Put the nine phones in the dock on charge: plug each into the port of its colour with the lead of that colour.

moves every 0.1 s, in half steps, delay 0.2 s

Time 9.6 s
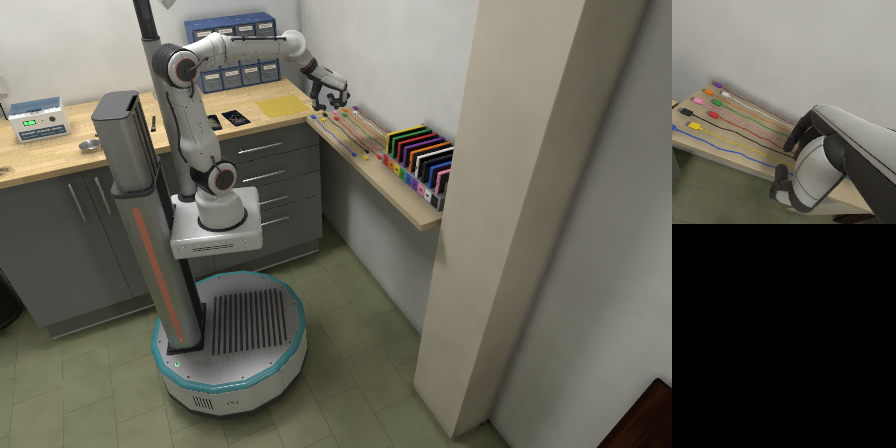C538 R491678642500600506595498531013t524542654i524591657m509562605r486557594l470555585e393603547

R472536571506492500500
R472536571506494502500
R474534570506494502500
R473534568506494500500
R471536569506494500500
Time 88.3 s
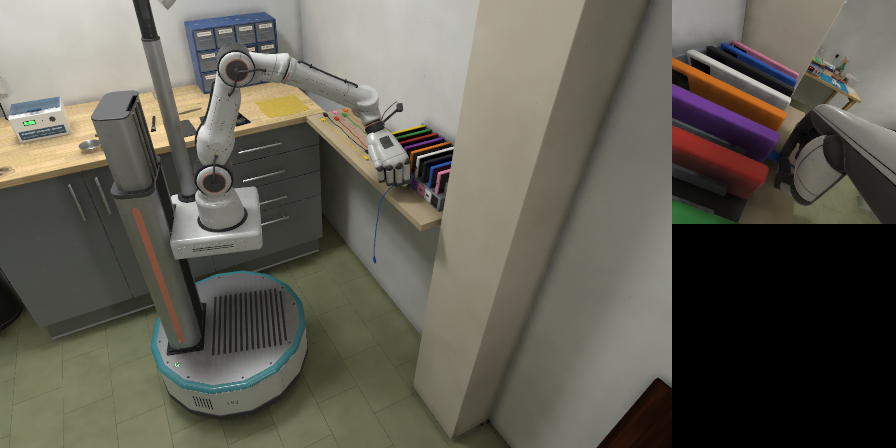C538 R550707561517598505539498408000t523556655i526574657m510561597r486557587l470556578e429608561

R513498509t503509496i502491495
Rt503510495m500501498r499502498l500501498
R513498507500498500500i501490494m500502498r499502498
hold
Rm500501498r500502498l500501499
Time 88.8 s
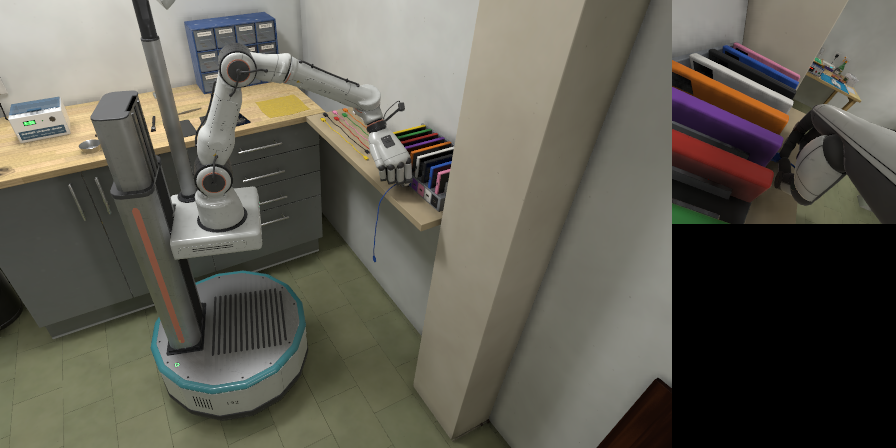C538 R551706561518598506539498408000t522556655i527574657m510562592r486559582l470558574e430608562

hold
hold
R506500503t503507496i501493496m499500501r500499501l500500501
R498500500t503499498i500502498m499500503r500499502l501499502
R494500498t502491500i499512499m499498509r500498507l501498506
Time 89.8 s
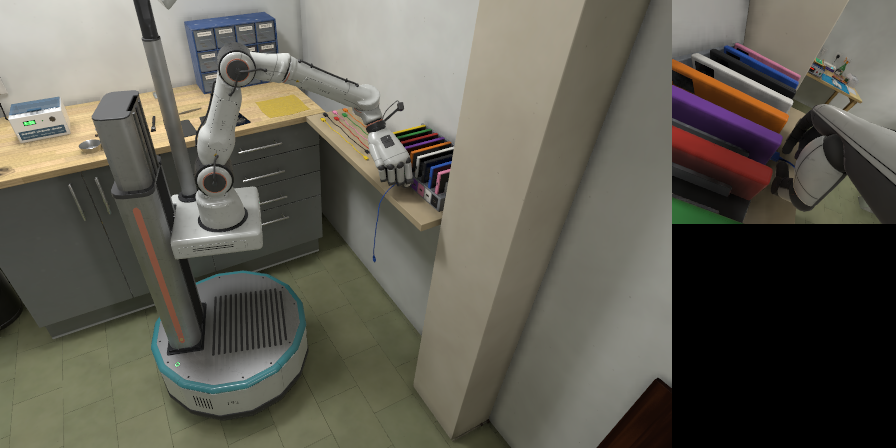C538 R551706561518598506540498408007t524546655i525588656m509561603r486557591l469557580e429608562

R492482499t500497500i500502500l500500502
R488484497498498500500l501500502
R476480498498494500500l501499501
R464474499496492500500l501499501
R450466508496486500500
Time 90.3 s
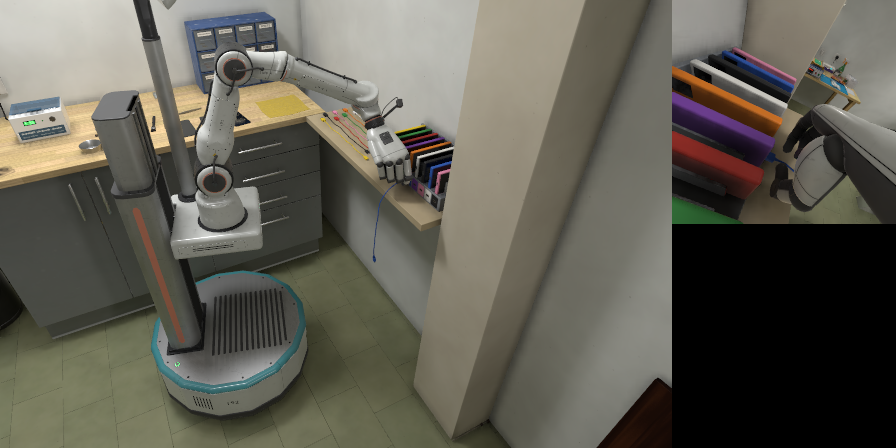C538 R549703561517598505540498408012t524543655i525590657m509562605r486557594l469557583e426607561

R438464525496480500500l500499501
R428464548496476500500
R425468570496470502500
R423476595498466502500
R423482611500462502500
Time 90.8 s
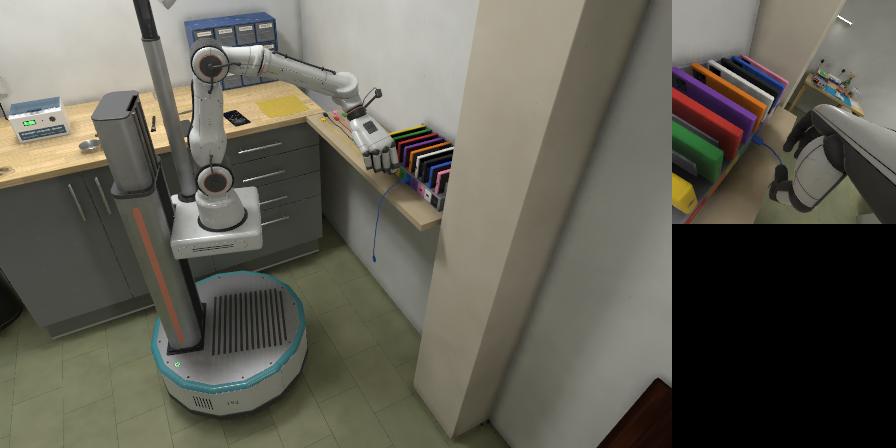C538 R535695566517598504553494416014t524541655i525591657m509562605r486557594l469555584e409603557

R423486619500460502500
R424486623500458502500
R432488624502458504500
R438492627502458504500
R448498631502458504500
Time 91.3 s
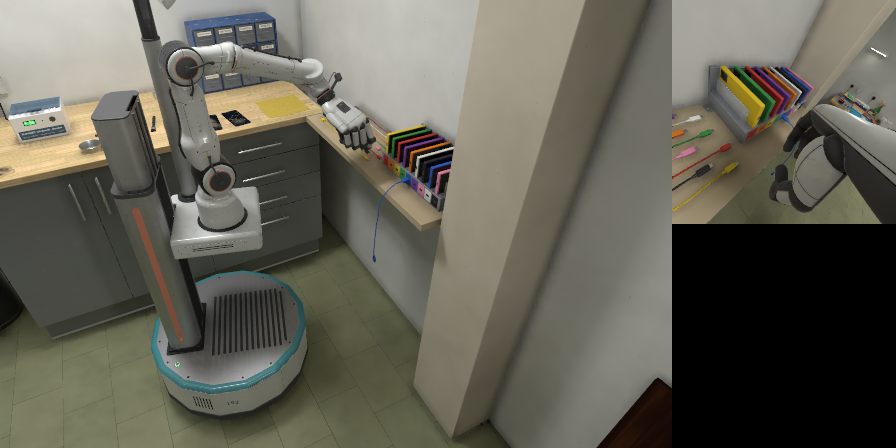C538 R514690595516599506579491439014t524541655i525591657m509562605r486557594l469555584e393603550

R455500638504456504500
R463502641504454504500
R467504641502454504500
R470506643502452502500
R470506645504452502500
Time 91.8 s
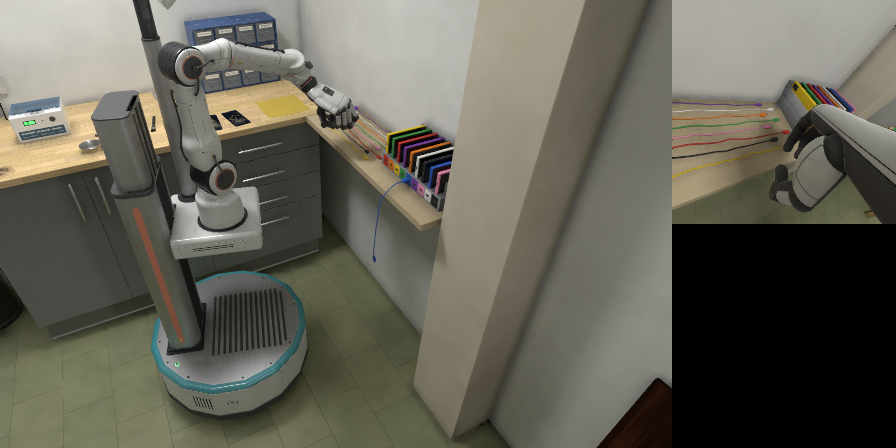C538 R500689630511599511596492474014t524541655i525591657m509562605r486557594l469555584e396603550

R471508641504454502500
R471512641504456502500
R471518639504460502500
R473524635506462502500
R478534620506468502500
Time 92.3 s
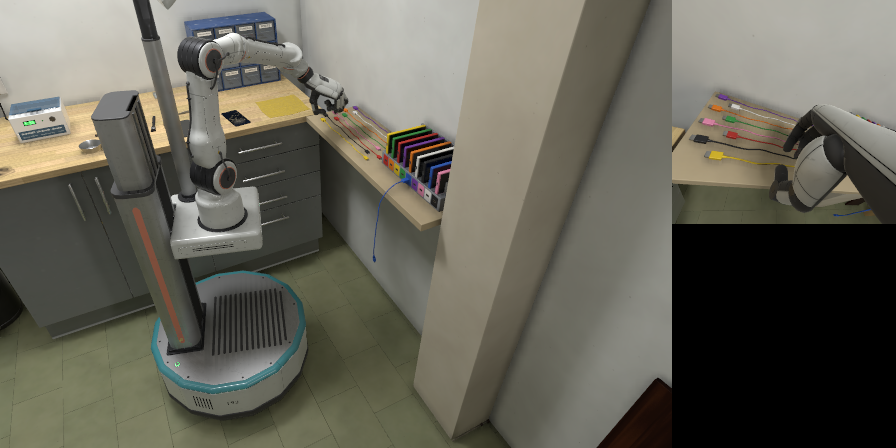C538 R490692668504599513599494516014t524541655i525591657m509562605r486557594l469555584e406603564

R481540608504474502500
R485540588504480502500
R489536565506486502500
R493526537506492500500
R497516516504496500500
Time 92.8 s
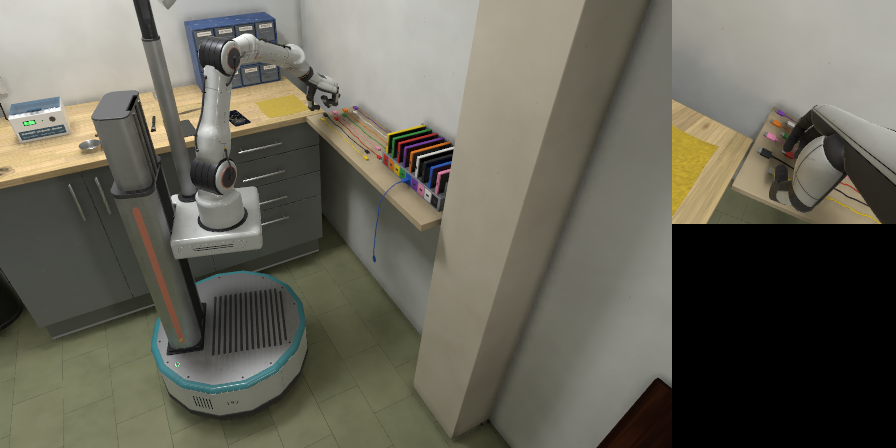C538 R483701699499599513591495542014t524541655i525591657m509562605r486557594l469555584e414609583

R498508506
hold
R500498500
hold
hold
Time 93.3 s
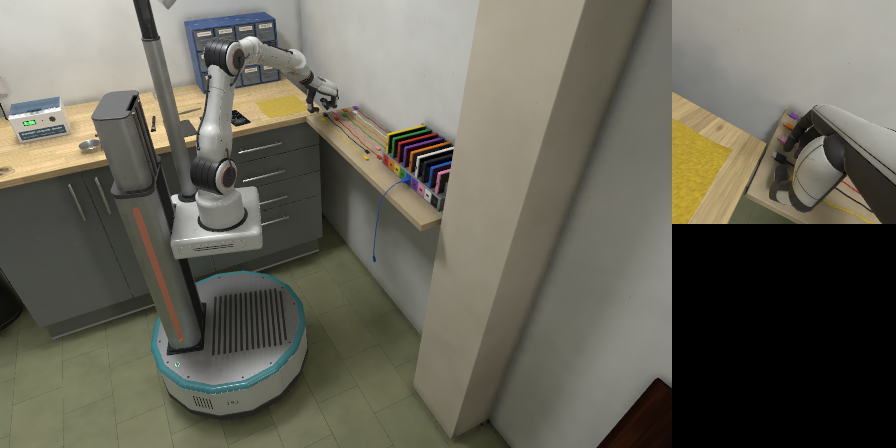C538 R482705705498599515589495545014t524541655i525591657m509562605r486557594l469555584e415610587

R500500498t500501500i500499500
R508506497i500499499l501500500
R516512497500502500500t501505498i501495498m500500498r500500498l501501499
R518518499t500501500i500499500m500500501r500499500l501500500
R516518499t500504499i500496499m500500498r500500498l500500499
R512516497502502500500t500500501i500500501m500500501r500500501l500500501
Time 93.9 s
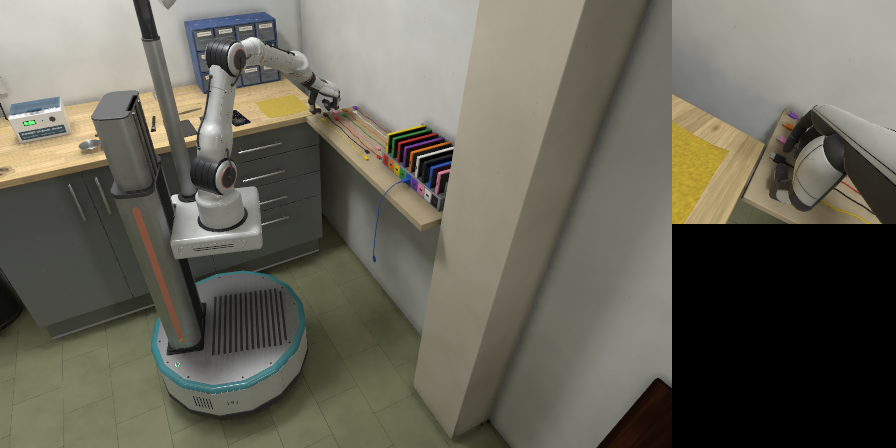C538 R485707705498599515589495545010t525544654i525589656m509562604r486557593l470556584e416611588

R504510498t500501499i500497499l501500500
Rt501505498i501494498m500500497r500501497l500501497
Rt500499500i500501500m500501501r500500501l500500501
Rt500499501l500500501
Ri499504502
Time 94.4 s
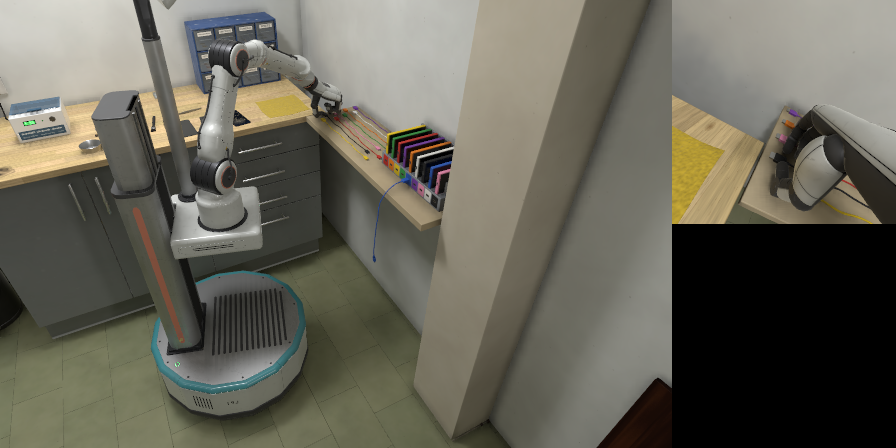C538 R486711705498599516590495544004t525547653i526585655m509561603r486558591l470556582e418612590

Rt500504501i500496501m500500501
Rt500505500
Rt500506500i501495500
Ri501495500
Ri501495500
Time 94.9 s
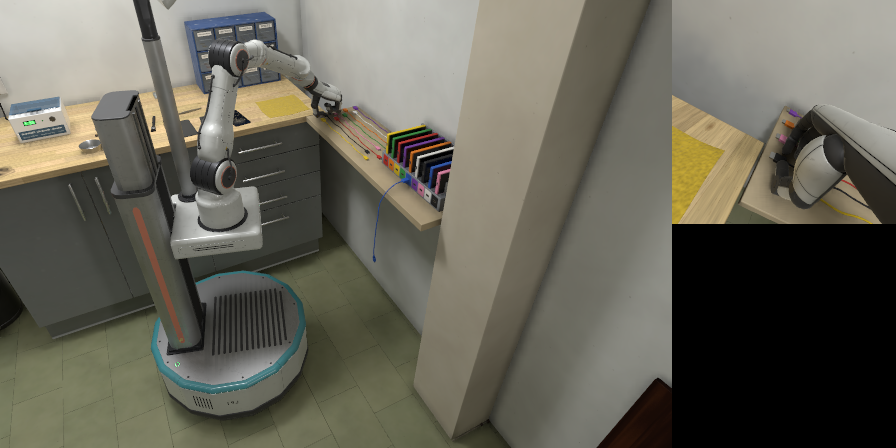C538 R486711705498599516590495544003t525549655i525585657m509562605r486557594l470556584e418612590

Rt500497500i500499500
Rt500502498i500496497m500500499r500500498l500500499
Rt501507496i501493495m500499495r500500496l501500496
Rt501509497i501492496r500500496
Rt501510496i501491496m500500495r500500496l501501496
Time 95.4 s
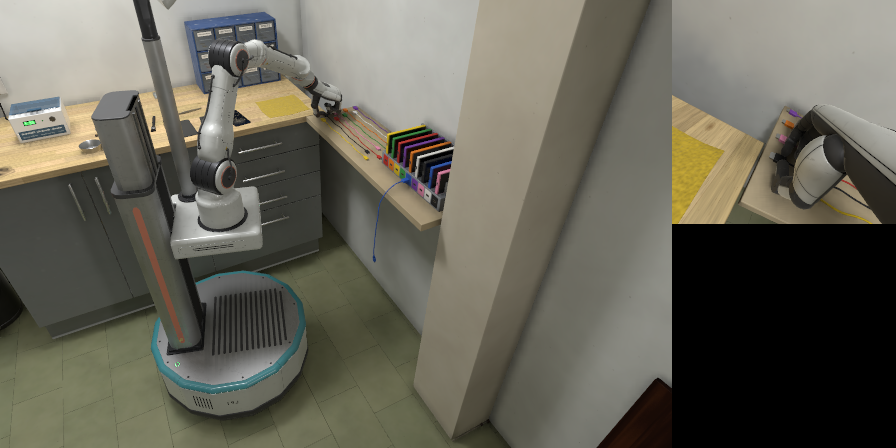C538 R486711705498599516590495544001t524550654i526581656m509562605r486557593l470556584e418612590

R500496498m500500495r500500496l501501496
R500494498t501511495i502490495r500500496
R500486498m500500496r500501496l500501497
R500478498t501512495i502489495m500500496r499501496l500501497
R500478498
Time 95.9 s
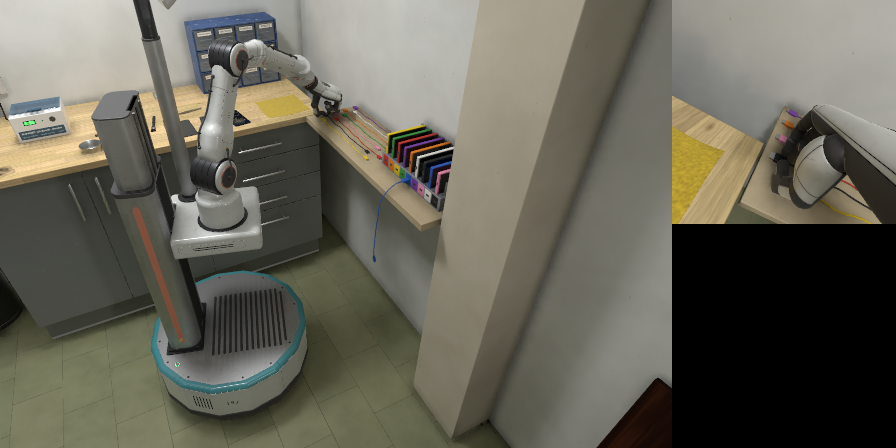C538 R486710705498599516590495544000t524550655i526581657m509561597r487557586l470557578e418612590

R498486498m500500496r499501496l500501497
R498494498
Ri502489494m500501497l500501498
Rm500502498r500502498
hold
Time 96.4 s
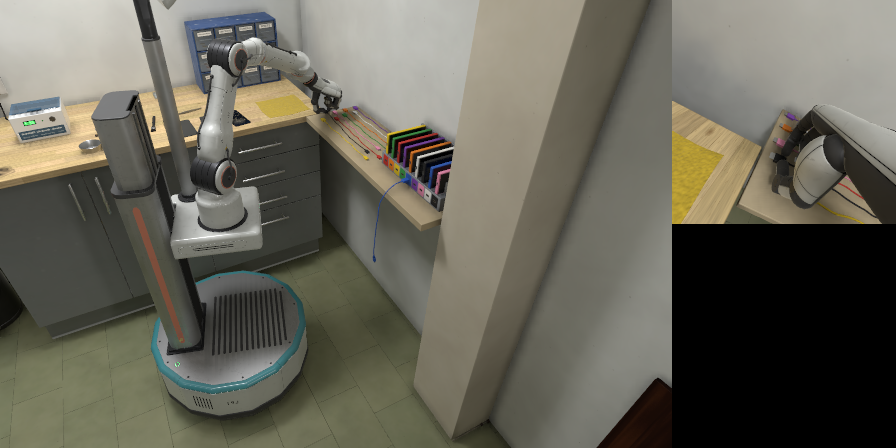C538 R486707705498599516590495544000t524550655i526581657m509562591r486558581l469559573e417611589

hold
R500496496
R500492496r500502499
R500482496
R500472494500502500500
R501460490500504500500
R503446486500506500500
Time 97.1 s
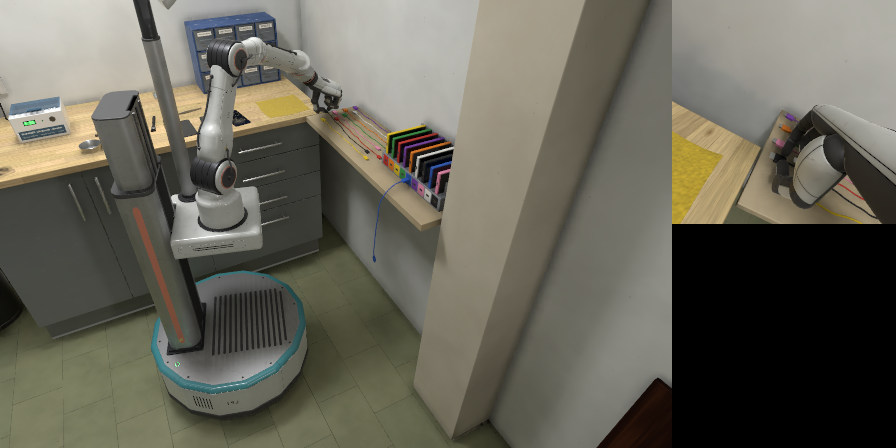C538 R487705705498599516590495544001t524550655i526581657m509563589r486561579l469559573e417611588

R504428480498508500500
R504416474498510500500
R506402469500512500500
R507388463500516500500
R509376457498518500500
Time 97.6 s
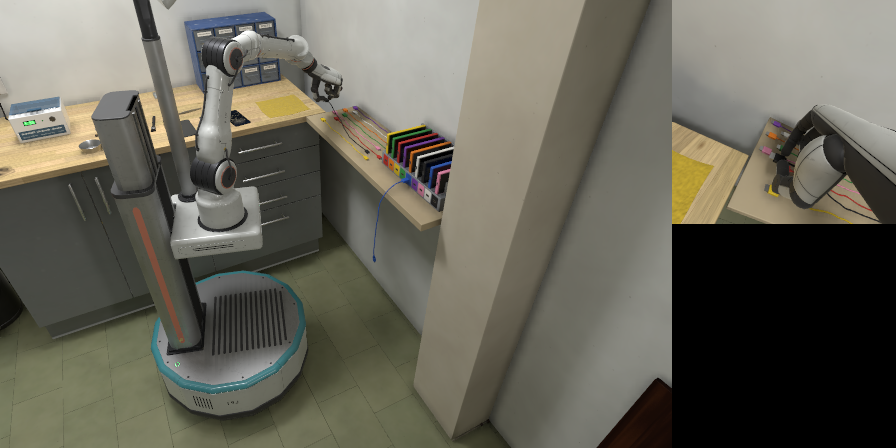C538 R488690701499599516592495538001t524550655i526581657m509563589r486561579l469559573e414609583

R508366453498520500500
R510360449498520500500
R512356445498522500500
R515364439498524500500
R516374430498526500500
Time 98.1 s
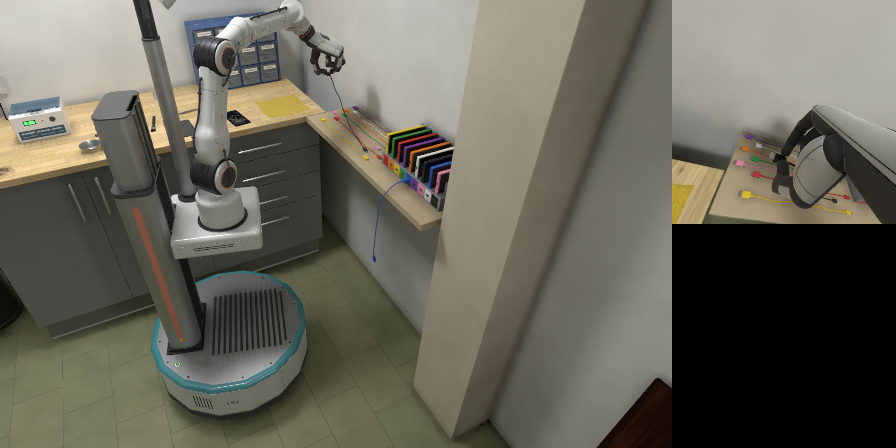C538 R491657689502599516598494521001t524550655i526581657m509563589r486561579l469559573e411606576

R518392420498526500500
R517406412498526500500
R518422402496528500500
R521434392496530500500
R523452386498532500500
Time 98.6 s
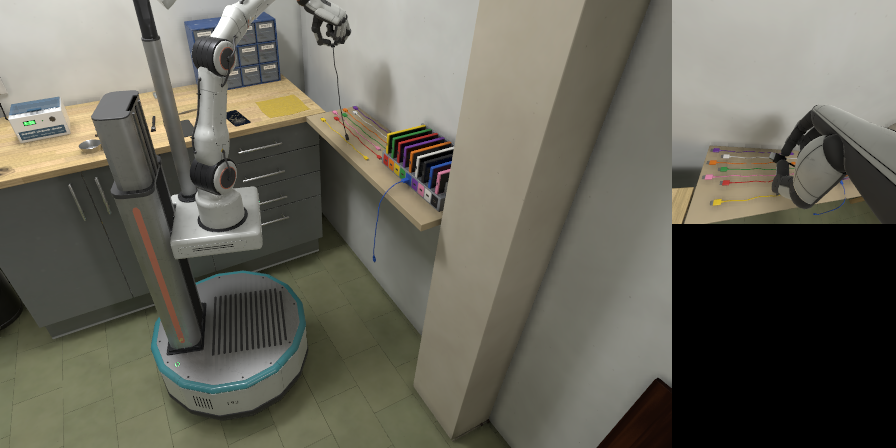C538 R496625670506599516600494498001t524550655i526581657m509563589r486561579l469559573e411606574

R524462376498532500500
R525478368496534500500
R526490357496536500500
R528496353496536500500
R528498351496536500500
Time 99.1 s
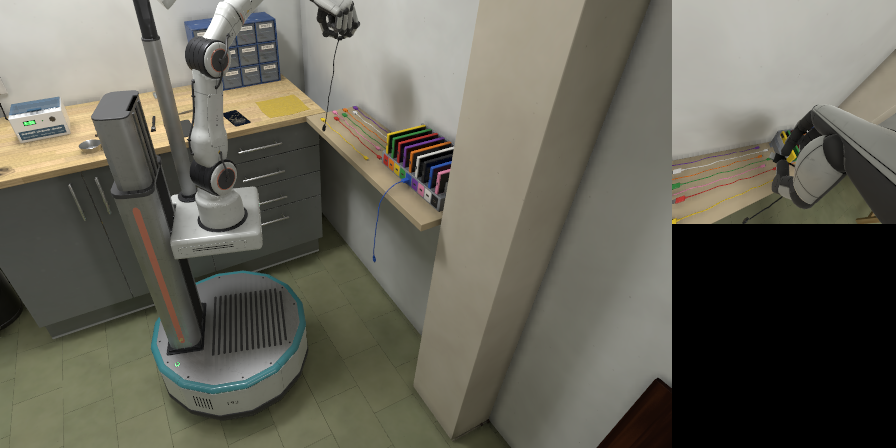C538 R502613639510599514595494469001t524550655i526581657m509563589r486561579l469559573e408604565

R530506355496534500500
R532512357496534500500
R535524361496532500500
R538534371498530498500
R540546374498528498500
